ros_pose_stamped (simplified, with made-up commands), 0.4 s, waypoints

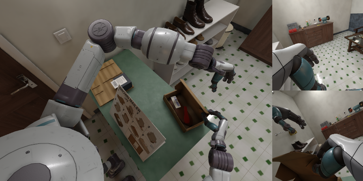R 755 -106 979, 26 87 -41, 96 -19 20, 9, tips 24 43 153, 29 71 152, 5 73 151. L 855 -51 1133, 2 -38 -92, -99 11 -7, 74, tips 22 -11 153, 30 -105 154, 6 -105 154. Base. Camera 306 -97 1735, 26 44 -86, 79 -61 -7
right_pose: {position: {x: 0.7550, y: -0.1059, z: 0.9786}, orientation: {x: -0.613, y: -0.574, z: -0.470, w: 0.274}}
right_gripper: {position: 0.0086}
right_thumb: {thumb_x: 0.0237, thumb_y: 0.0428, thumb_z: 0.1526}
right_index: {index_x: 0.0289, index_y: 0.0709, index_z: 0.1525}
right_middle: {middle_x: 0.0055, middle_y: 0.0728, middle_z: 0.1515}
left_pose: {position: {x: 0.8546, y: -0.0506, z: 1.1328}, orientation: {x: 0.648, y: -0.736, z: 0.154, w: 0.121}}
left_gripper: {position: 0.0742}
left_thumb: {thumb_x: 0.0217, thumb_y: -0.0108, thumb_z: 0.1534}
left_index: {index_x: 0.0302, index_y: -0.1054, index_z: 0.1542}
left_middle: {middle_x: 0.0056, middle_y: -0.1055, middle_z: 0.1543}
base: {forward: 0.0000, left: 0.0000, turn_left: 0.000}

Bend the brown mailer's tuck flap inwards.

right_pose: {position: {x: 0.7472, y: -0.1198, z: 0.9754}, orientation: {x: -0.587, y: -0.602, z: -0.466, w: 0.274}}
right_gripper: {position: 0.0267}
right_thumb: {thumb_x: 0.0214, thumb_y: 0.0326, thumb_z: 0.1526}
right_index: {index_x: 0.0299, index_y: 0.0833, index_z: 0.1538}
right_middle: {middle_x: 0.0055, middle_y: 0.0821, middle_z: 0.1533}
left_pose: {position: {x: 0.8536, y: -0.0506, z: 1.1328}, orientation: {x: 0.648, y: -0.736, z: 0.154, w: 0.121}}
left_gripper: {position: 0.0743}
left_thumb: {thumb_x: 0.0218, thumb_y: -0.0105, thumb_z: 0.1535}
left_index: {index_x: 0.0302, index_y: -0.1064, index_z: 0.1541}
left_middle: {middle_x: 0.0056, middle_y: -0.1056, middle_z: 0.1543}
base: {forward: 0.0000, left: -0.0001, turn_left: 0.000}
